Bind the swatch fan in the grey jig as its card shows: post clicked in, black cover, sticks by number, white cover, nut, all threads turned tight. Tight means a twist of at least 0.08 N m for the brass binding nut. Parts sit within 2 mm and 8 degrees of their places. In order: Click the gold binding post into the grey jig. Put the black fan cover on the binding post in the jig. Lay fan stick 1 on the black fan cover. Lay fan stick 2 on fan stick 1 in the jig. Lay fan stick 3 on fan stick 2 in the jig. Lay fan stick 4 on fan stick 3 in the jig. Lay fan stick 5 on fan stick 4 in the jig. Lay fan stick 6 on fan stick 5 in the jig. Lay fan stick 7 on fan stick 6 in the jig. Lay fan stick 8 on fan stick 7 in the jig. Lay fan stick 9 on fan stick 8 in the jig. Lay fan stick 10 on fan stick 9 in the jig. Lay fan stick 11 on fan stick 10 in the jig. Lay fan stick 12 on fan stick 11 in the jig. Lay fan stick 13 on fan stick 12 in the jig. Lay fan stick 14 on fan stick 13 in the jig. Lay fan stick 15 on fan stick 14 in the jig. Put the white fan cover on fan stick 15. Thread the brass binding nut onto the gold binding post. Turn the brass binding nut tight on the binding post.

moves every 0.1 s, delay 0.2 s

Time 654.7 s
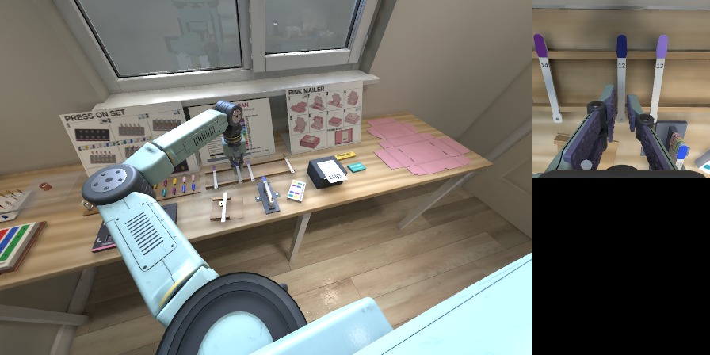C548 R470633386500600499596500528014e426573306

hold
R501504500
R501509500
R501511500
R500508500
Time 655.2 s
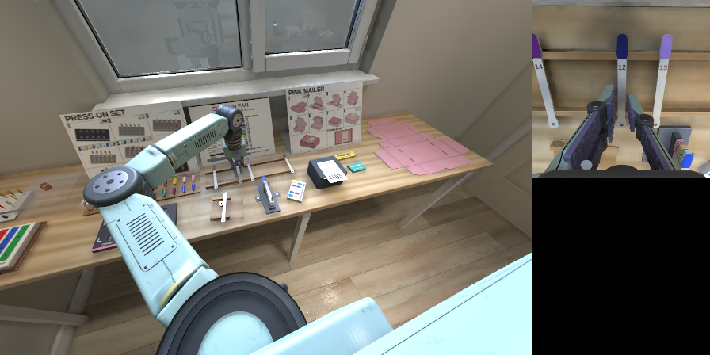C548 R470636385500600500596500528014e426575306

R500505499
hold
R500500500
hold
R500500500500500500492
R500500500
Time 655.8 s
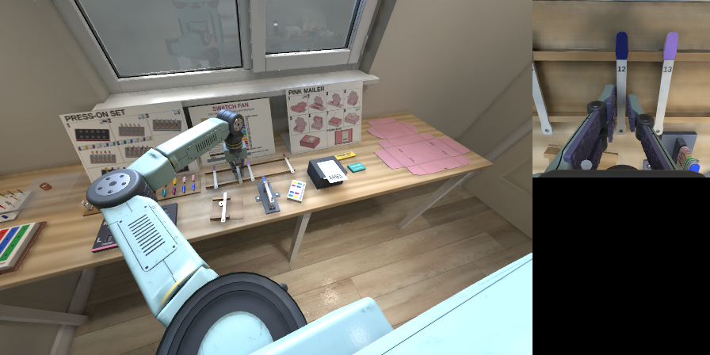C548 R470638385500600500596500528014e426576306

hold
hold
hold
hold
R500498500
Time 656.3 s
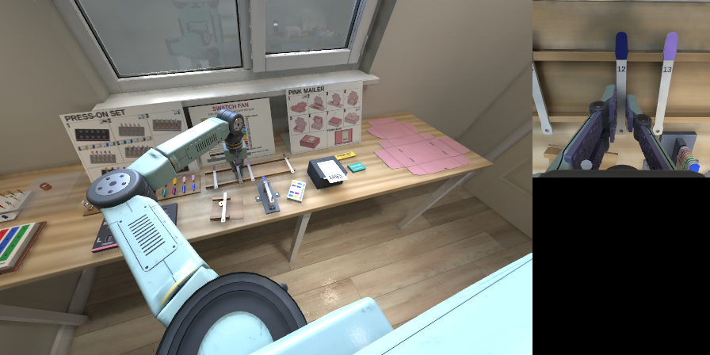C548 R470638385500600500596500528010e426576306

R500491500
R500481500
R501468498
R505459496
R514465488
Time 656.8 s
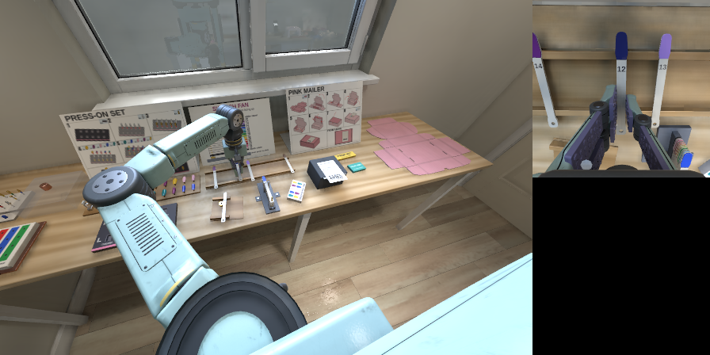C548 R470630385500600500596500528010e426572306

R523476479
R531488471
R537495466
R539500464
R539501464e501503502
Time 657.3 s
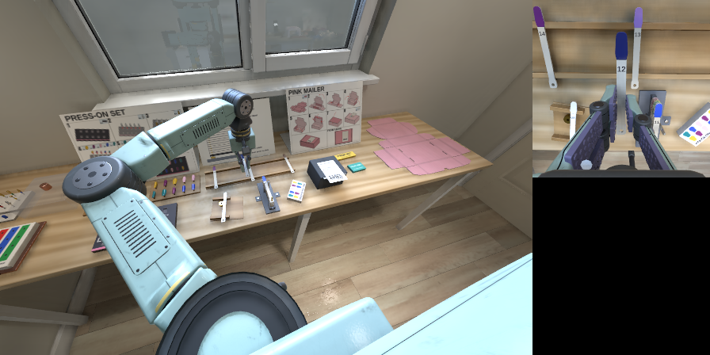C548 R483619373500600501596500528010e425565304

R537503466e503502504
R533506469e505503506
R523509479e504503505
R513511488
R505508495
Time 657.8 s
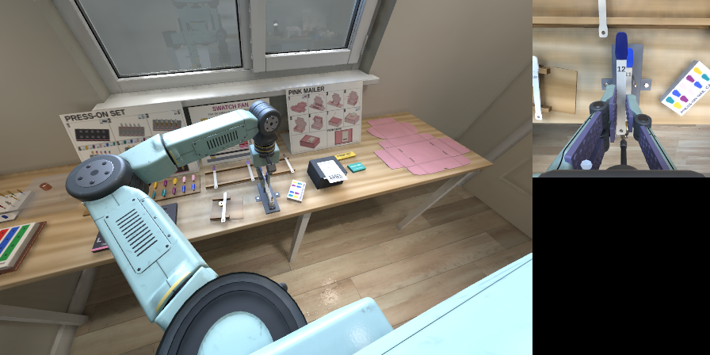C548 R501621357500600501596500528010e426565306

R502503499
hold
hold
R500502500
R500504500
R500507500
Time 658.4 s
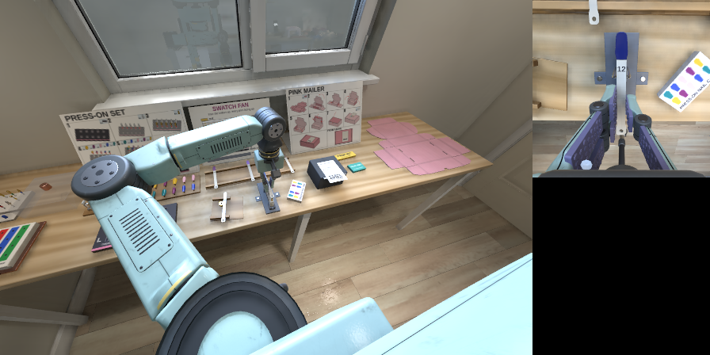C548 R502623356500600500596500528010e427566306

R500509500
R500511500
R500511499
hold
R500502500
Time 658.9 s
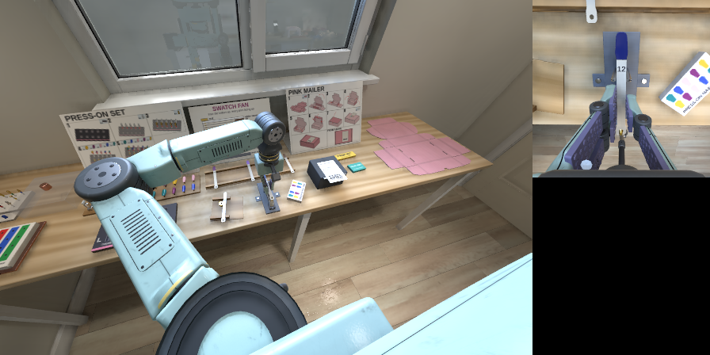C548 R502627356500600500596500528010e426569307

hold
hold
R500500500500500500510
R500500500500500500504
R500498500
R499490501
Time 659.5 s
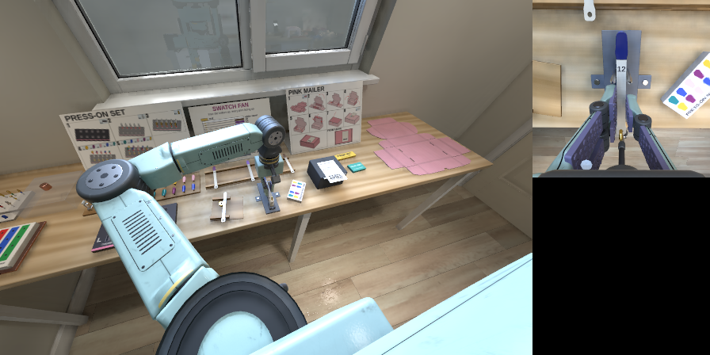C548 R502628356500600500596500528014e426569307

R497481504
R491480515
R484485528
R477492540
R473497546
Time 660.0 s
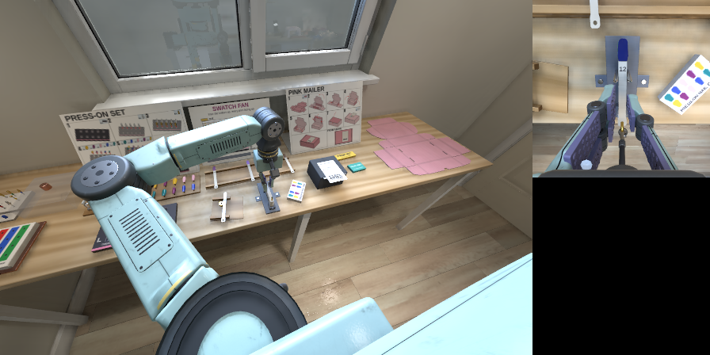C548 R501622359500600500596500528014e427566306

R471503549
R472509548
R477520539
R484529527
R492530514
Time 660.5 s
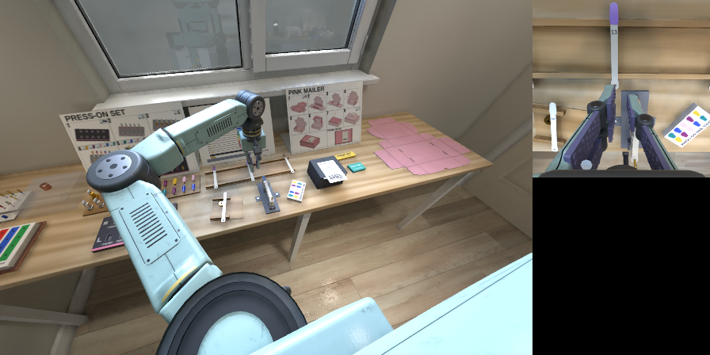C548 R487622382501600499596500528014e431567311

R498524505
R500513500
hold
hold
R500505500
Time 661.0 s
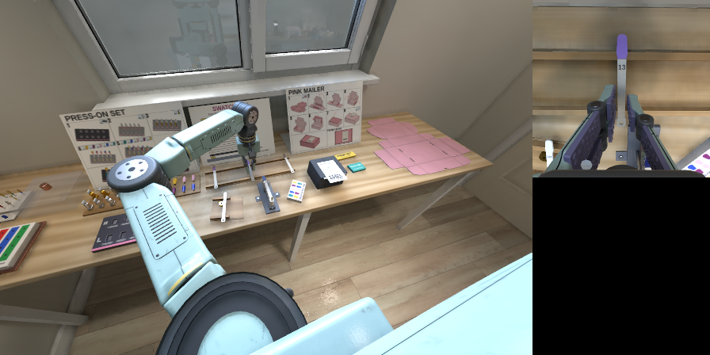C548 R482634389500600500596500528014e433573314

R500509500
R500510500
R500508500
R500505500
hold
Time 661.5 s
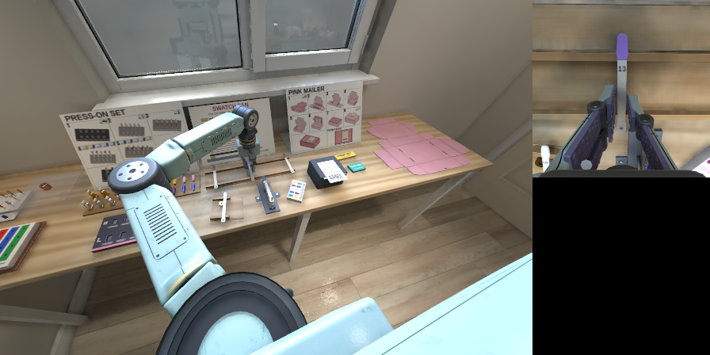C548 R482637389500600500596500528014e433575313

hold
R500500500500500500492
hold
hold
hold
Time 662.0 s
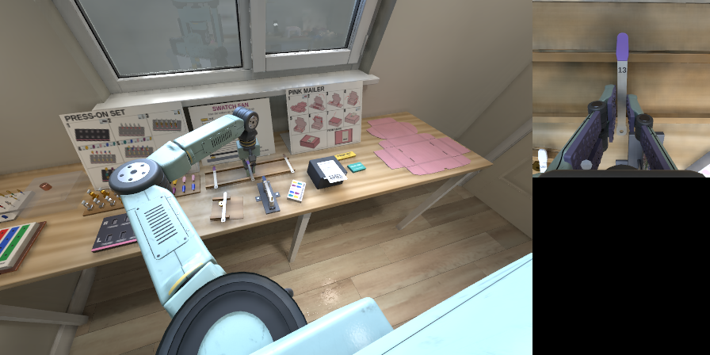C548 R482638389500600500596500528011e433575313

hold
hold
R500499500
R501492500
R501482500
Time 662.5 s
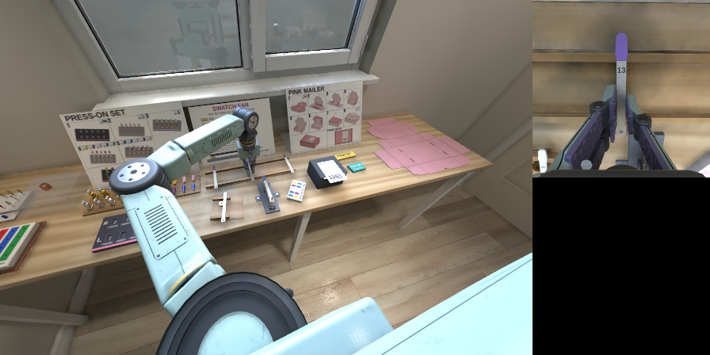C548 R482638389500600500596500528010e433575314

R501470499
R502463496
R507464488
R512473478
R518485468e492494491
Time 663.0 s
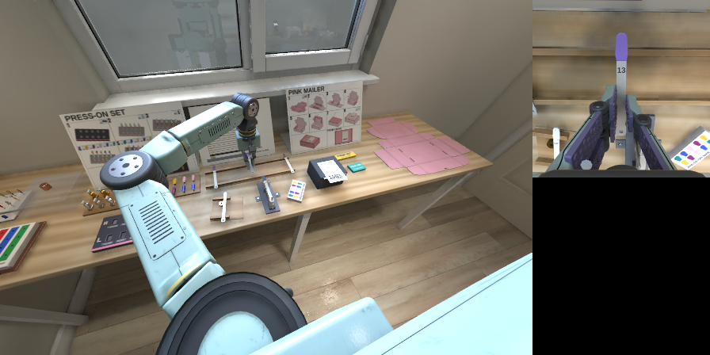C548 R484623387500600500596500528010e432567312

R523494461e490500490
R525499457
R525501458
R524503460
R520506466
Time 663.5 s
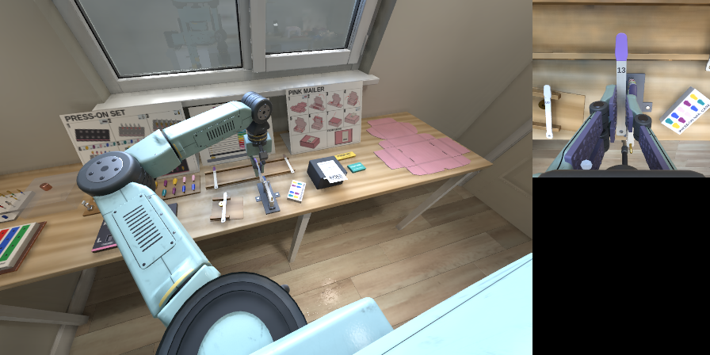C548 R494619369500600501596500528010e428565308

R514509476
R507511487
R503508495
hold
hold
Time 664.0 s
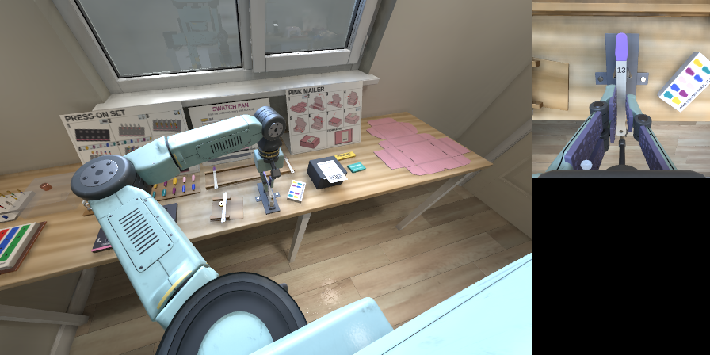C548 R502623356500600500596500528010e427566306

hold
R500501501
R500503501
R500506501
R500509500
R500510500
R500509500
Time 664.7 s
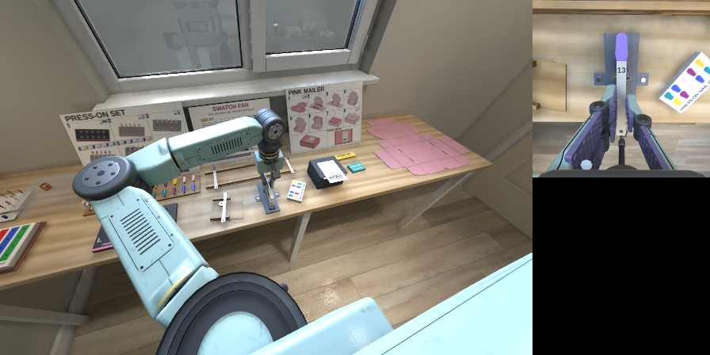C548 R502625356500600500596500528010e427568307

R500506500
hold
hold
hold
R500500500500500500510
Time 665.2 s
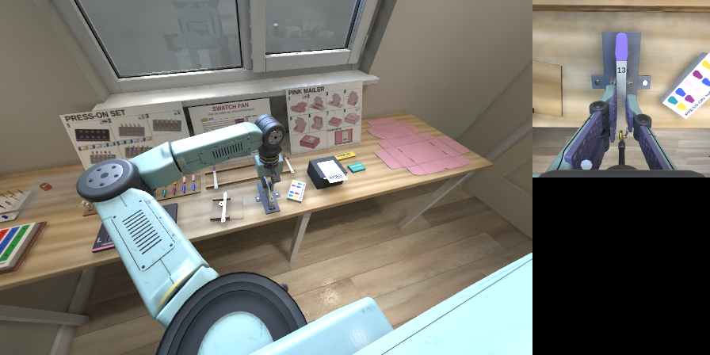C548 R502628356500600500596500528010e427569307

R500500500500500500504
R499495500
R498486501
R490481504
R476482509
R463489515
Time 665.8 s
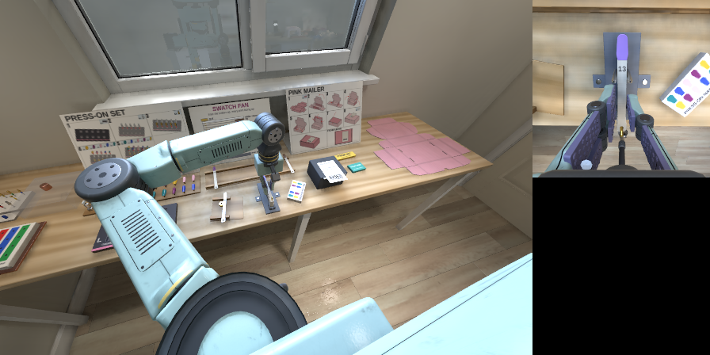C548 R502626356500600500596500528014e426568306

R454495518
R449499520
R449501520
R448501521
R449500520
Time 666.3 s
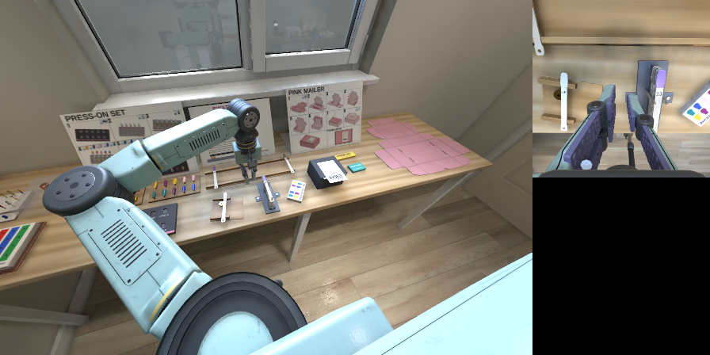C548 R479620365501600500596500528014e419567297

R449502520
R449506521
R456515518
R468526513
R480530508
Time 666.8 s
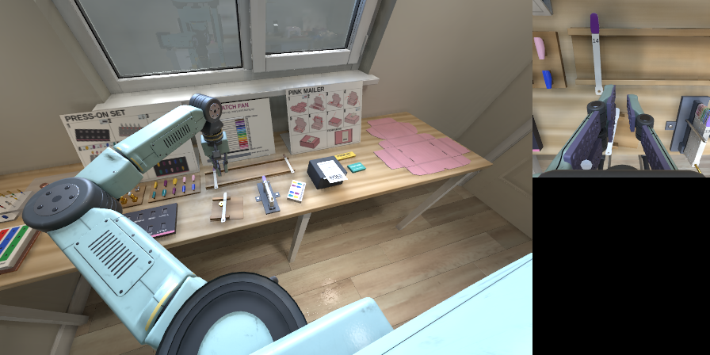C548 R452622376501600499596499528014e417569293

R492526503
R499517501
R501508500
hold
hold
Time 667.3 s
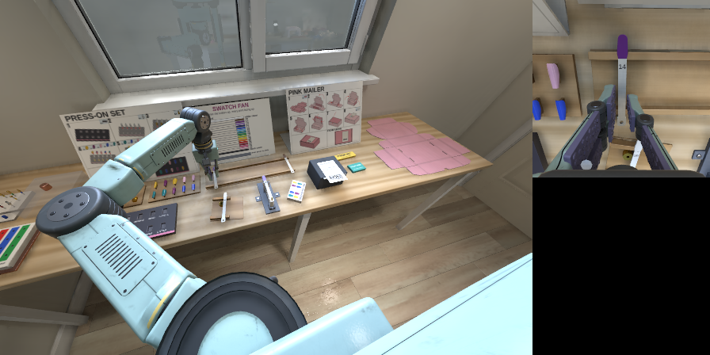C548 R445634378500600500596500528014e416574293

hold
R500504500
R500508500
R500510500
R500508500
R500505500
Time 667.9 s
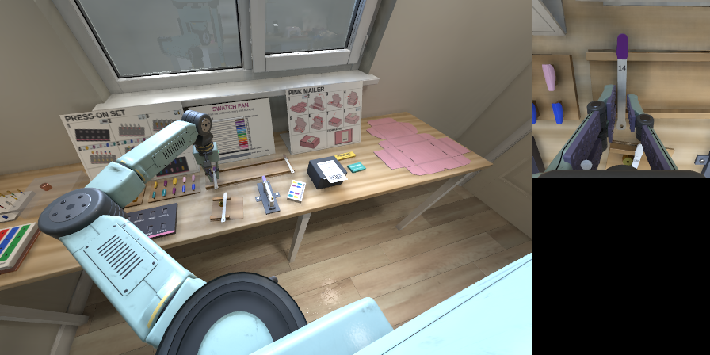C548 R445636378500600500596500528014e416576293

hold
hold
hold
R500500500500500500492
hold
hold
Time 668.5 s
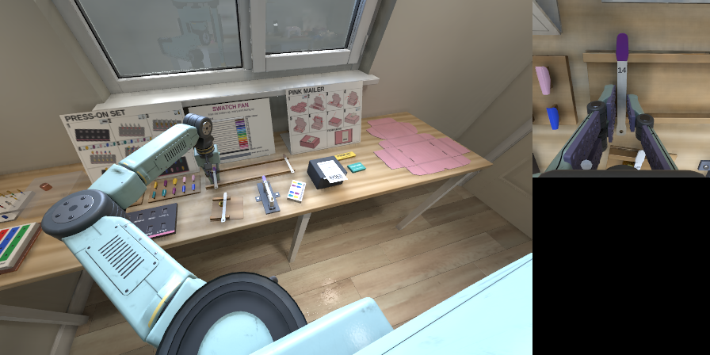C548 R445638379500600500596500528014e416576293

hold
hold
hold
R500494500
R500484500
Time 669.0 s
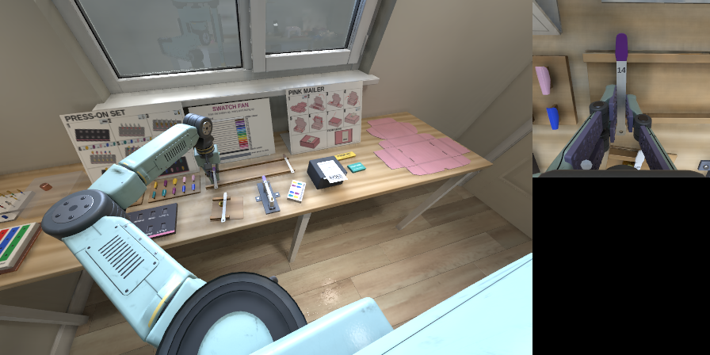C548 R445638379500600500596500528010e416576293

R502471499
R505460498e501483500
R515461494e501483499
R530471488e502486501
R542485484e502492502
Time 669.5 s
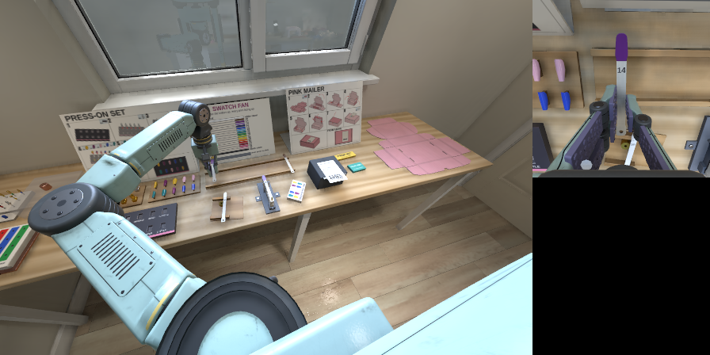C548 R448623377500600500596500528010e417569292

R549495481
R552499479
R552500479
R553500479
R554501479
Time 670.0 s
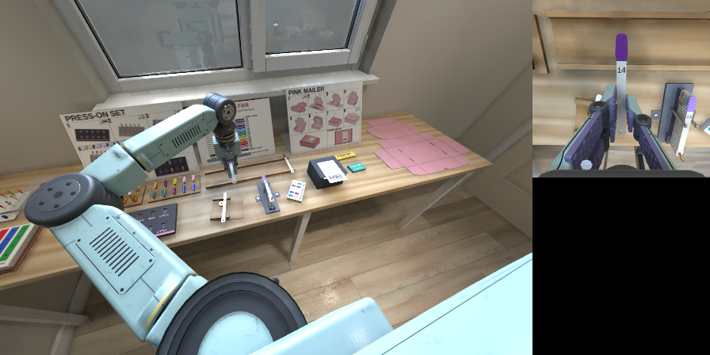C548 R470619369499600500596500528010e418566294

R553502479
R550503480
R540506484
R524511491
R512511496
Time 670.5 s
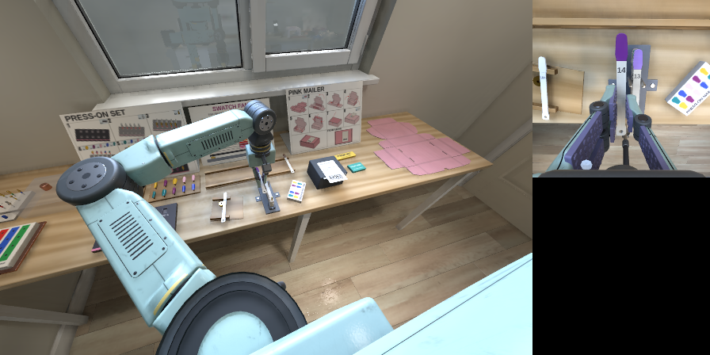C548 R499620357499600500596501528010e426564305

hold
hold
hold
hold
R500502500
R500503500
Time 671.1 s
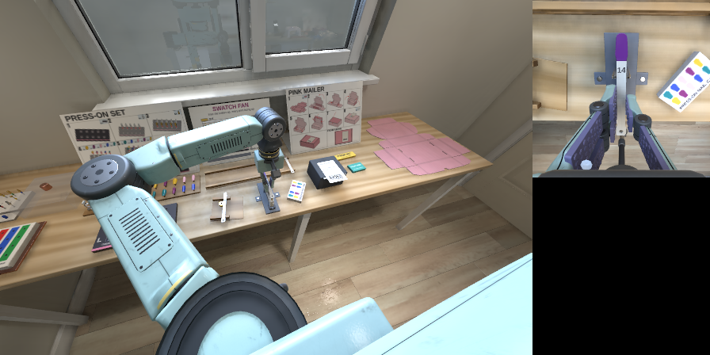C548 R502623356500600500596500528010e427566306

R500506500
R499508500
R500508500
R500507500
R500505500
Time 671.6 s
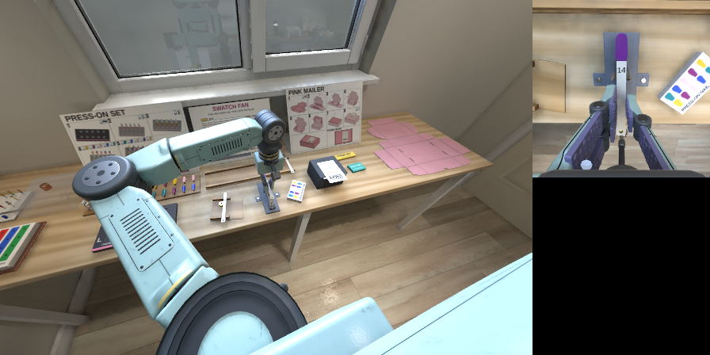C548 R502625356500600500596500528010e427567307

hold
hold
hold
R500500500500500500510
R500500500500500500504
R501495501
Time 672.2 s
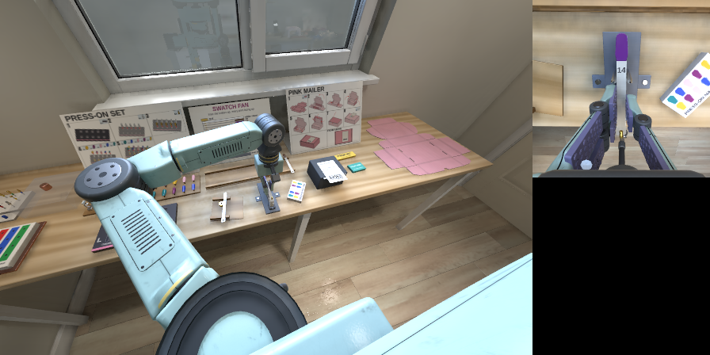C548 R502627356500600500596500528010e426568306

R502486502
R506482511
R513484526
R521491538
R525497545
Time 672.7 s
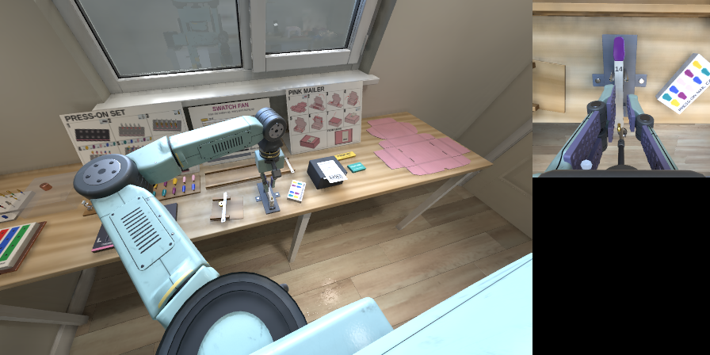C548 R503623358500600500596500528014e428566308

R527499549
R527500550
R527503549
R526507549
R523515542
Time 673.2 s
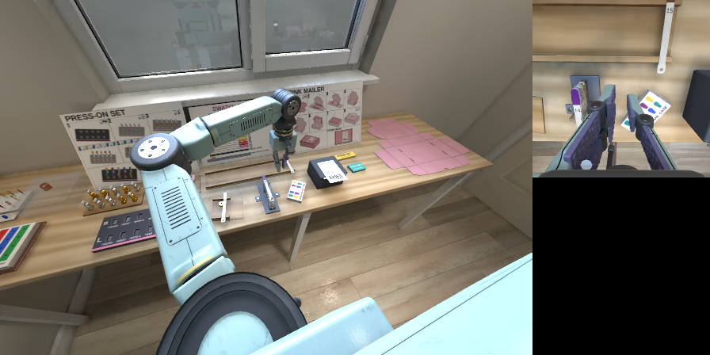C548 R517620384500600499596500528014e452565327

R517526532
R510531520
R504527509
R501518502
R500508500
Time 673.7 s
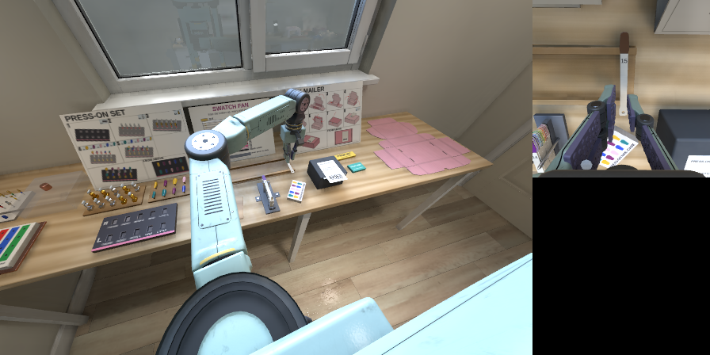C548 R526629401500600499596500528014e466570333

hold
hold
hold
R500504500
R500509500
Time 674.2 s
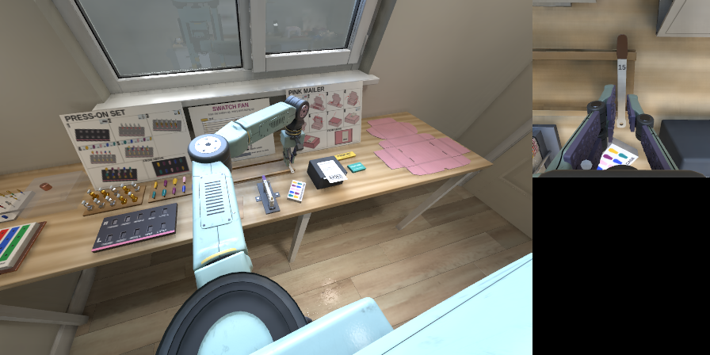C548 R526634402500600500596500528014e466572334

R500511500
R500508500
R500505499
hold
hold
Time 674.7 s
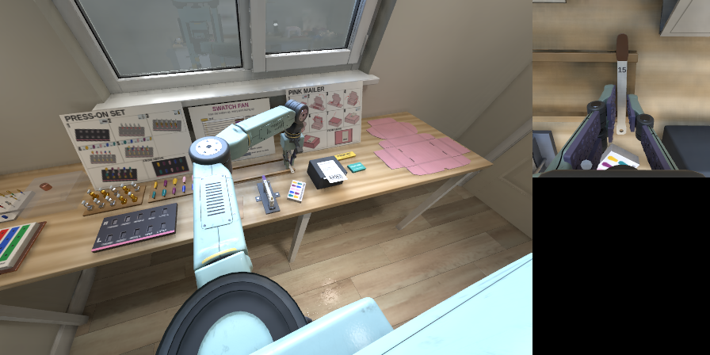C548 R526638401500600500596500528014e466574334

hold
R500500500500500500492
hold
hold
hold
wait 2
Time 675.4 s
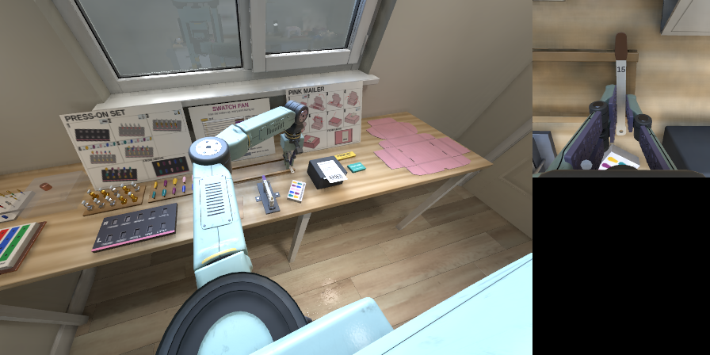C548 R526638401500600500596500528011e466574334

R500495500
R500487500
R500475500
R499464499
R495461492
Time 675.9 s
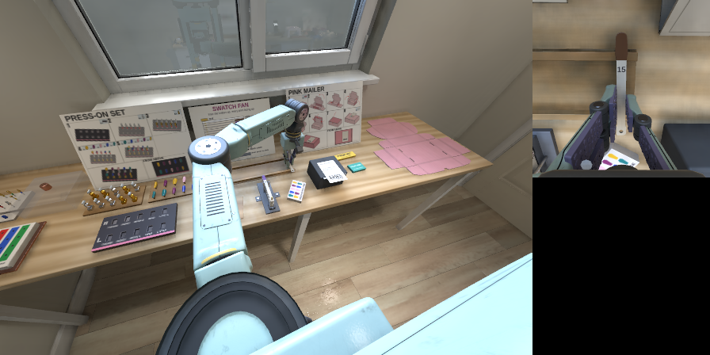C548 R526636401500600500596500528010e466573333

R490469481
R484480470
R479491461e461497482
R476498457e459501479
R475500455e461500477
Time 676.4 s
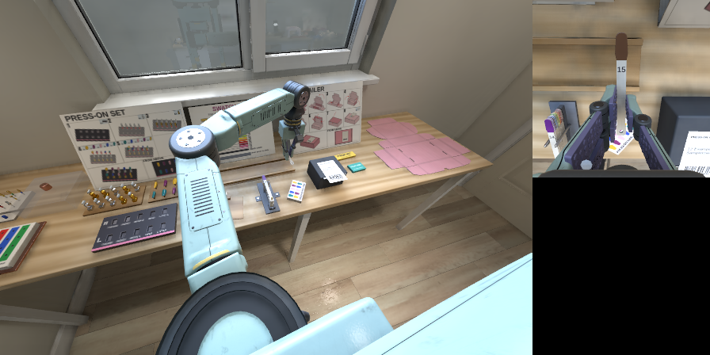C548 R522619394500600501596500528010e458564330

R476501454e463499475
R476501455e464501473
R476502456
R479504460
R484508469
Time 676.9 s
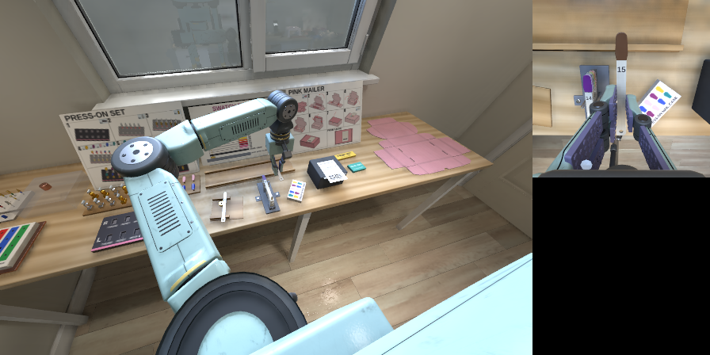C548 R509618370500600501596500528010e437564316

R490511480
R495510491
R499505497
hold
R500500500
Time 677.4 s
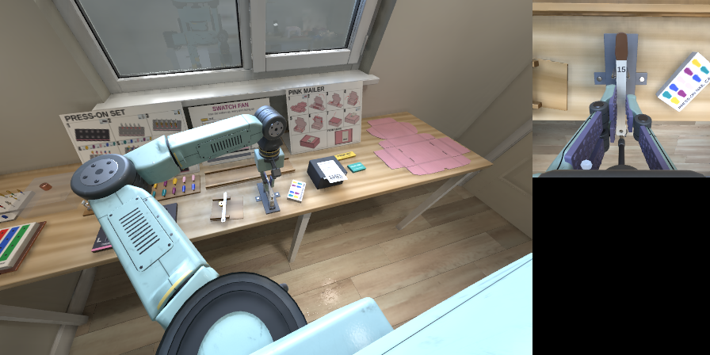C548 R502623356500600500596500528010e427566306

hold
R500501500
R500503500
R500505500
R500506500
R500506500
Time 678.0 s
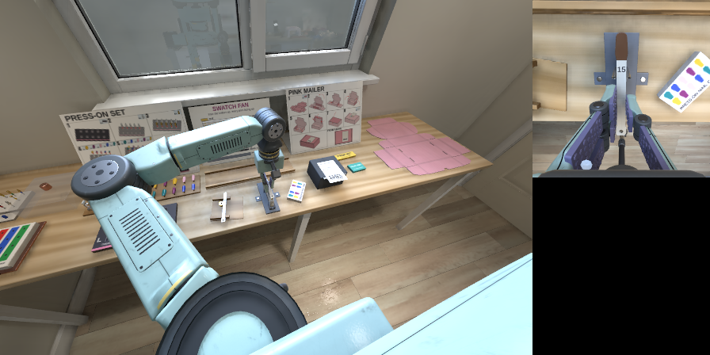C548 R502624356500600500596500528010e427566306

R500507500
R500505500
R500503500
hold
hold
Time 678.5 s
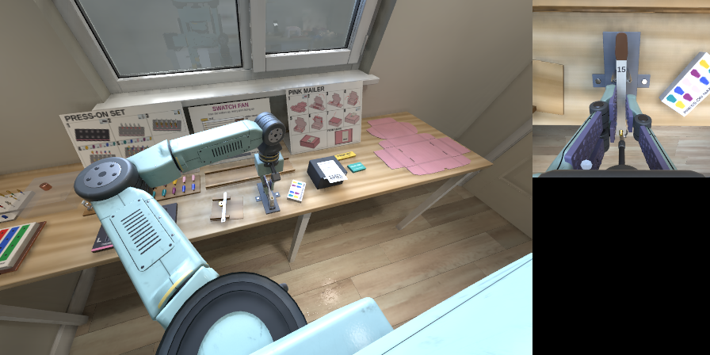C548 R502627356500600500596500528010e427568307

hold
R500500500500501500510
R500500500500501500504
R499495499
R497488499
R489484496
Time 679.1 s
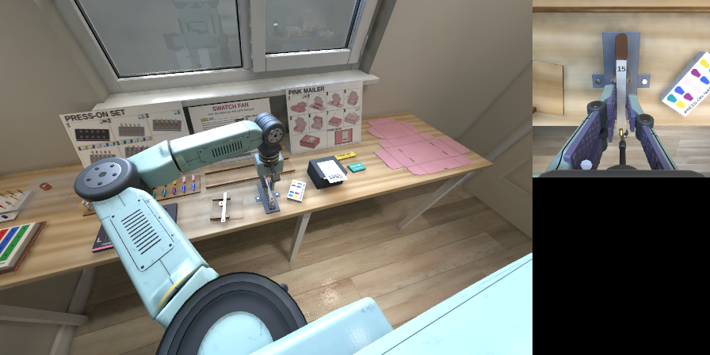C548 R502626356500600500596500527014e426568306

R476486491500502500500
R464491487500503500500
R457496485500504500500
R453499484500504500500
R453500483500504501500
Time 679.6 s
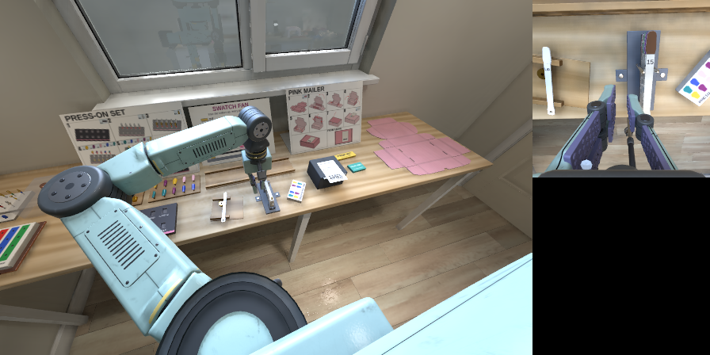C548 R488620351500600500597500523014e418566294

R454504483499505501500
R455510484499505500500
R462518487500505500500
R473526491500504501500
R486527495500504501500
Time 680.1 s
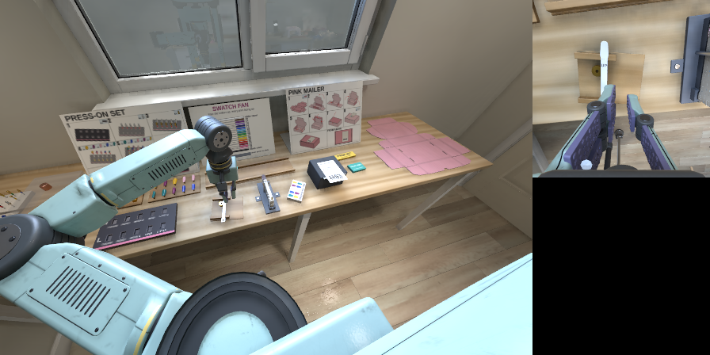C548 R464624342501600500599499514014e408570271

R495523498e498515495
R499514499500501500500
R500506500
hold
hold
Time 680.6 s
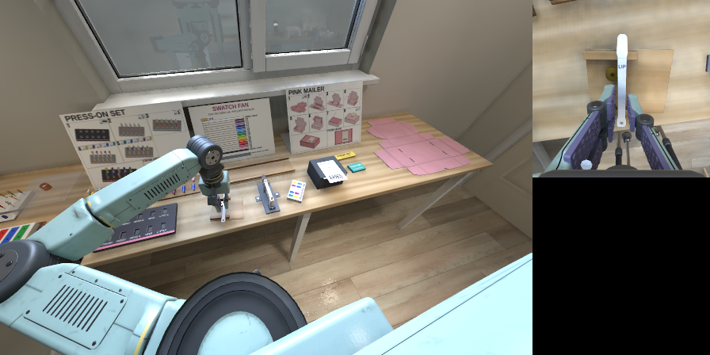C548 R460634341500600500599500511014e407576268

hold
R501504500
R501508500
R500509500
R500508500
R500505500
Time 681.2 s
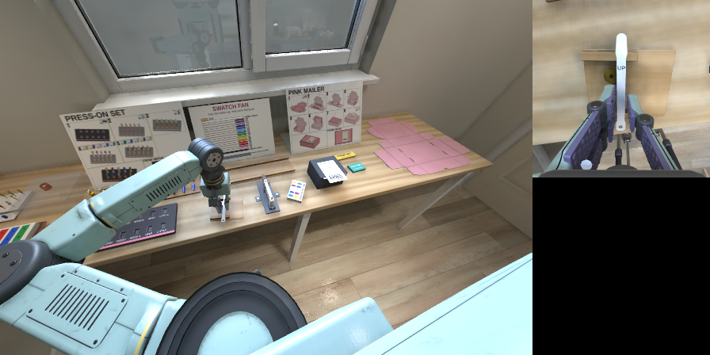C548 R461636341500600500599500511014e407577268

hold
hold
hold
R500500500500500500492
hold
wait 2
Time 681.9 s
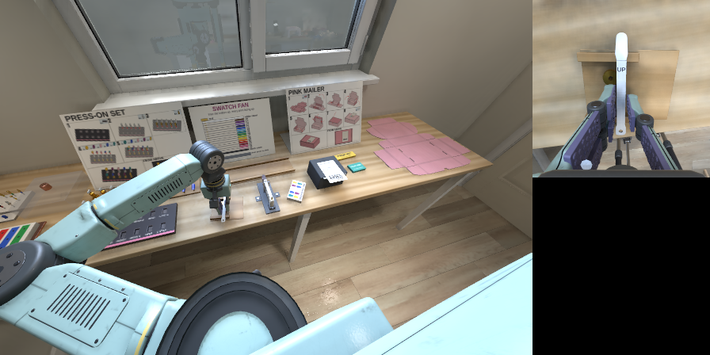C548 R461638341500600500599500511011e407578268

hold
hold
R500494500
R500485500
R501474500500499500500
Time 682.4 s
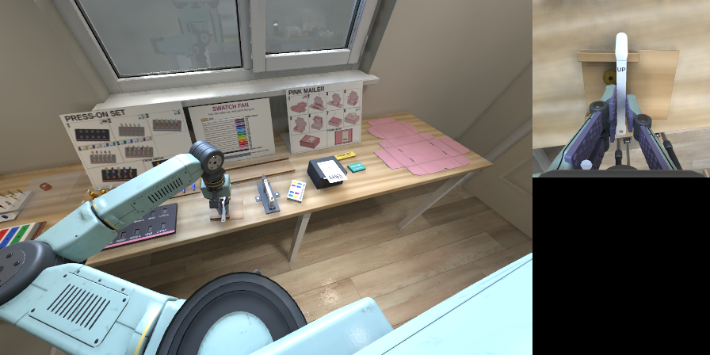C548 R461638341500600500599500511010e407578268

R503463501500497500500
R511461504499496500500
R524470509499496500500
R537483514500496500500
R545493516500496500500
